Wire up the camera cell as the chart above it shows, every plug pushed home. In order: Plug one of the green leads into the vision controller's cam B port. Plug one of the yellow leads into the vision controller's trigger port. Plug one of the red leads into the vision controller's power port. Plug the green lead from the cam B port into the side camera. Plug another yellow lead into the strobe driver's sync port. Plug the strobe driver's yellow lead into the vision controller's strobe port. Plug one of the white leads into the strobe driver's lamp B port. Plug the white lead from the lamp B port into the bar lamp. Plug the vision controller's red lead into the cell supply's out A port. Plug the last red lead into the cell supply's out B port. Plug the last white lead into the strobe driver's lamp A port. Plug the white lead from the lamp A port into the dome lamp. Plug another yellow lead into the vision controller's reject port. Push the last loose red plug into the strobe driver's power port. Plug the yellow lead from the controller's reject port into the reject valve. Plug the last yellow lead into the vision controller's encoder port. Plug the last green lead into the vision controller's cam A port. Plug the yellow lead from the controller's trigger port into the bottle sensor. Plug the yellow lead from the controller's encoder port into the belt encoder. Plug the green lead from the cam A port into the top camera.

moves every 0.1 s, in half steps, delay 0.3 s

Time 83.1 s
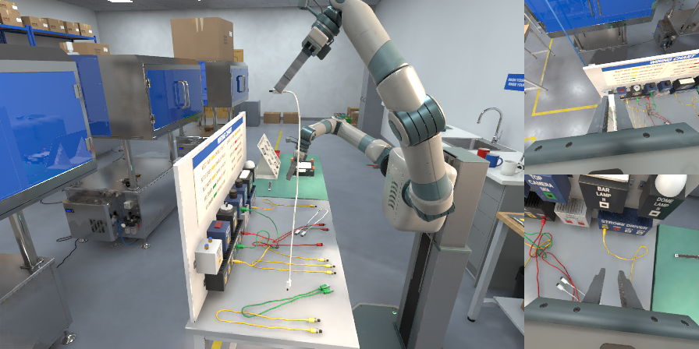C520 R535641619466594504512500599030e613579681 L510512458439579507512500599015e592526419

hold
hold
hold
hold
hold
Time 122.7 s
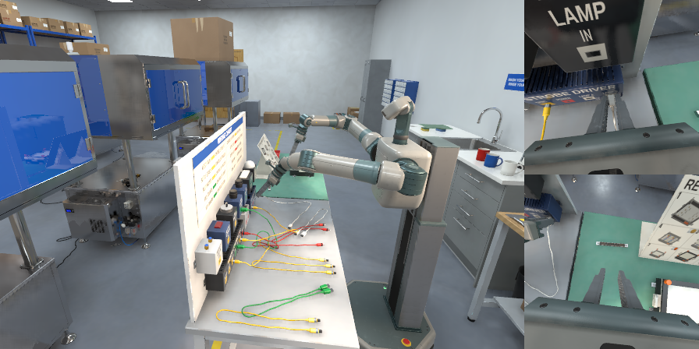C520 R547641720466594504512500599030e651587744 L492683653439579507512500599030e557600570

hold
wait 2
L507490496
L514480496
L528462490498504499500
L545446480493508496500
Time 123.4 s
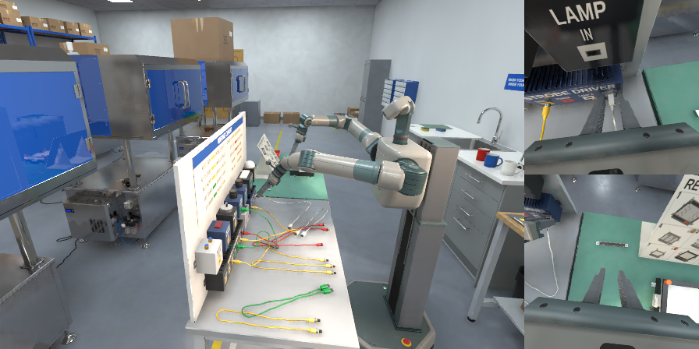C520 R548641720466594504512500599030e651587744 L492683653439579508512500599030e556600570

R503500490500498500500 L557446461486520492500
R501504475500494500500 L561462441475536484500
R499512448498486499500 L562486416467552476500
R494522413496476499500 L566502396461566470500
R493534381494468498500 L570508383460578467500
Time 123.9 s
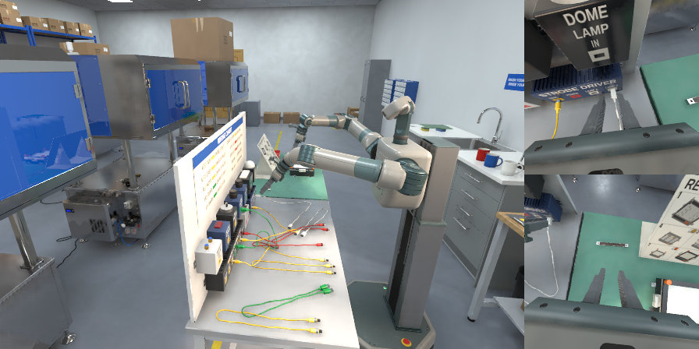C520 R548642720466594504512500599030e651587744 L499676649441580508519504598030e555593566

R492542358494460498500e446482486 L574510376460586465500
R494546344492458500500e437478481 L577510373465590465500
R494546338491454502500 L579510373469592464500
R494548336491454503500 L579510373473594463500
R493550333490454505500 L579510373480596463500
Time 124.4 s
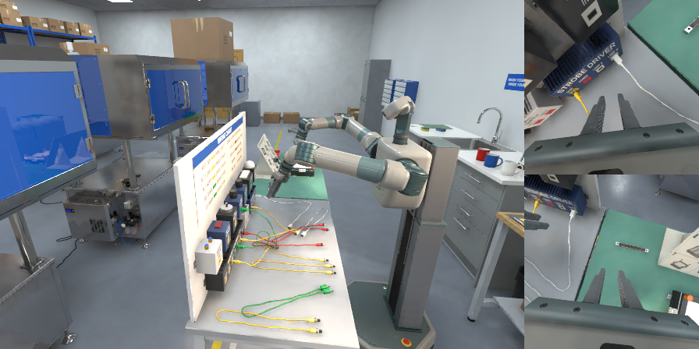C520 R546648700467594495493503600030e645585743 L512676629462592509564519575030e549585546

R493550333490454505500e408492467 L580510371486596463500e492522377
R493550333490454507500e403494461 L580512371492596462500
R491548333489454509500e397496453 L580510371499598462500
R493548331489454509500 L580510369502598463500
R493548333490456512500 L580510369509598463500
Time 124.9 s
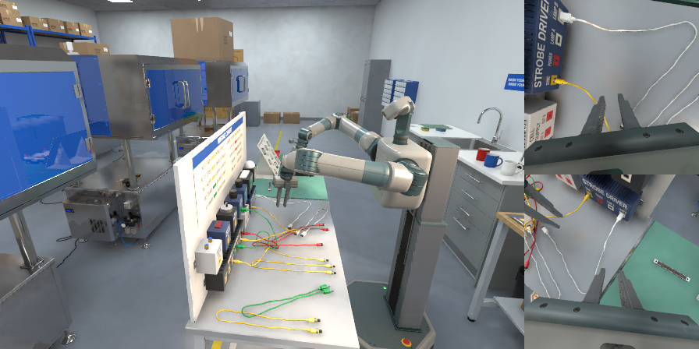C520 R544658668469593480463507592030e630582738 L527679604491599509598507518030e546585520

R493548333490456514500 L580508369513596462500
R493548333489456516500e391528432 L578508369520594462500
R493548333487456515500e392532427 L578508369525594464500
R493548333489458517500e393538418 L579508367532592463500
R493548333488458519500e397550418 L579508367536590463500
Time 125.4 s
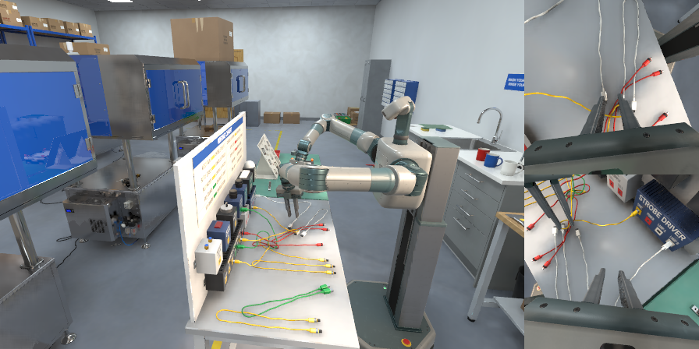C520 R542668635471589466436509576030e609583727 L542681578521597508587485453030e548593495

R494548338488460519500e404558415 L576508370540586464500
R493544348488462519500e414560416 L572506377541580466500
R494538371489468517500e430556425 L560506395538566470500
R495526403492476514500e449546439 L546502422531548478500
R497516439495486511500e468532459 L529502450521530485500
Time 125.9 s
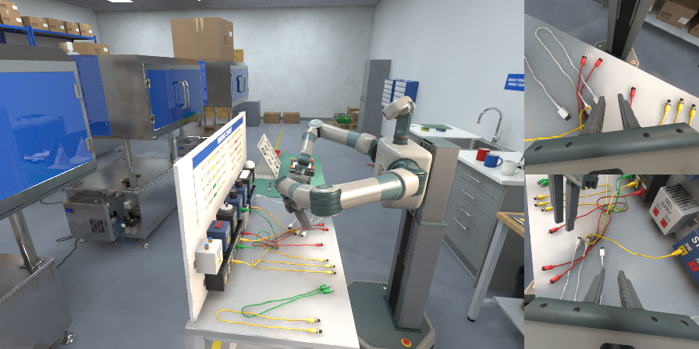C520 R540678603474583451416505554030e588590712 L557682553549587508539486409030e555604472

R499508468 L518500474
L509498490504508495500
L505498497
hold
hold
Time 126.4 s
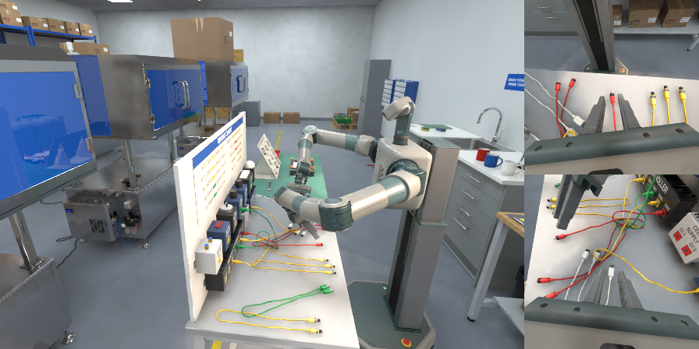C520 R539683587474579445409500542030e578598701 L564683540561579508513500401030e562611461

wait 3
R503500503 L501498502
hold
L501500502
hold
hold
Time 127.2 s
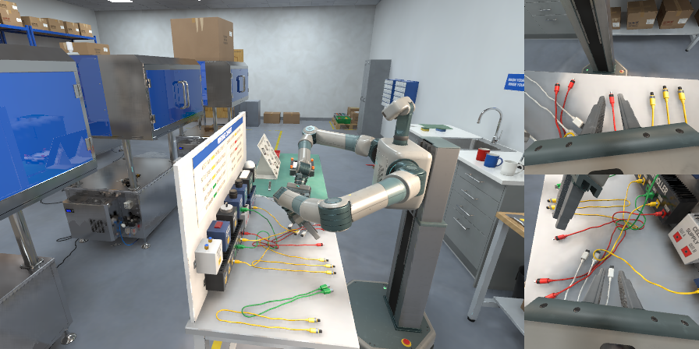C520 R539683587474579444409500542030e578599700 L564683540562578507511500401030e562612462

L502498501
hold
R502500501
R499508496500498500500
R497522489
R492544479
R489560474
R490560476e480548469
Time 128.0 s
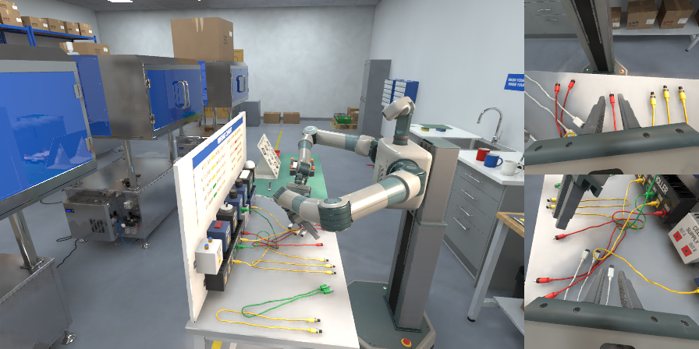C520 R539684587474579444409500542030e578599701 L564683540562578507511500401030e561612462

R496548486
R500530494
hold
hold
hold
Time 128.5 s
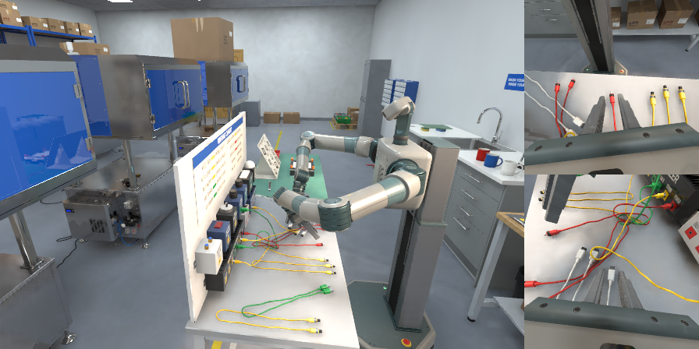C520 R537694583475579444409500541030e574607696 L564683540562578507511500401030e561612462

hold
R502498501500500500470
hold
hold
hold
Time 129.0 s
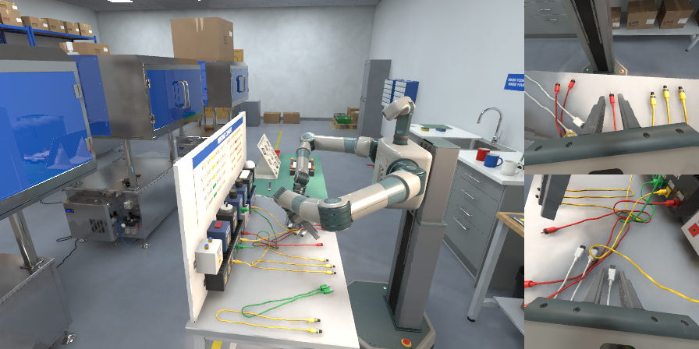C520 R537696582475579444409500541030e574609695 L564683540562578507511500401030e561612462

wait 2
R502484501
R502464501
R499430504501504498500
R493402508503510497500e505420506
R477392520506526493500e504410499
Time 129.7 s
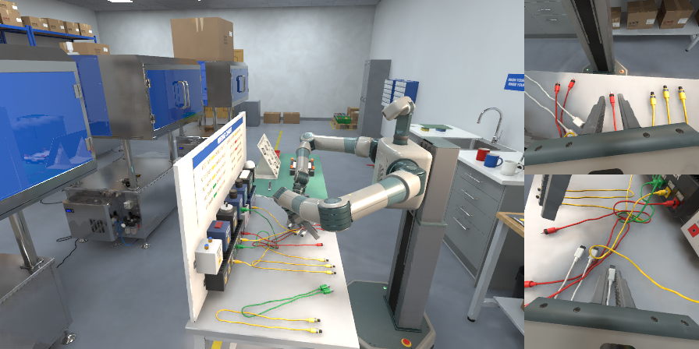C520 R537695582475579444409500541015e574608695 L564683540562578507511500401030e561612462

R461398534509542490500e503412490
R444410550512564487500e500424485
R428416562514580489500e495430474
R419418570512592493500e493436469
R415416575511598499500e490438462
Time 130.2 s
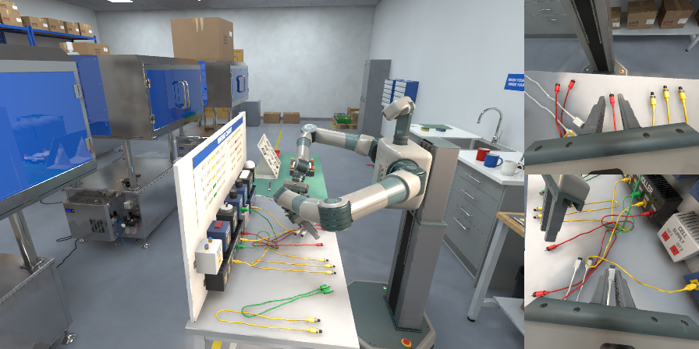C520 R532677586470582451416502555015e575595696 L564683540562578507511500401030e561612462

R413416577507600506500e488444455
R415416577503600511500e488450455
R419424570499590516500e488462457
R421432564498578520500e487476461
R416450550499558518500e485488464
